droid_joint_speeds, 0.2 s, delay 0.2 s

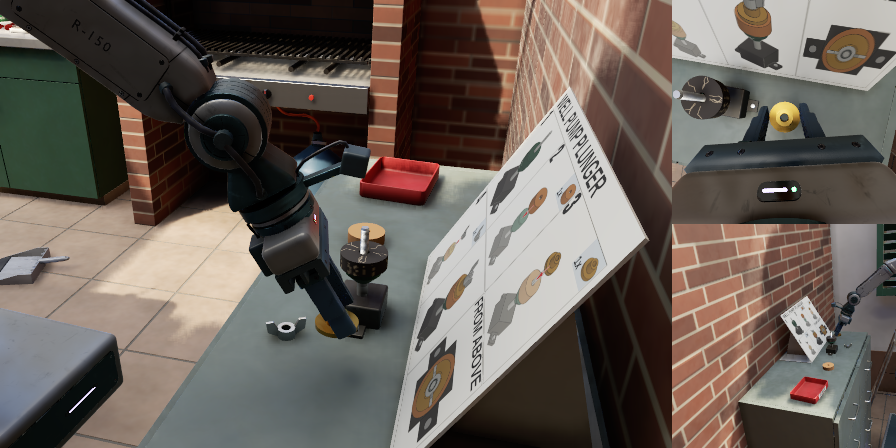R joints -21 5 -2 123 0 24 0, 508 160 77, 44 16 -89, 33 -94 0, 44. Torso joints 486. Camera 656 -344 432, -27 86 -44, 95 30 2

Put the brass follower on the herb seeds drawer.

[0.02, 0.16, 0.01, 0.13, 0.03, -0.30, -0.03, 0.69, 0.000]
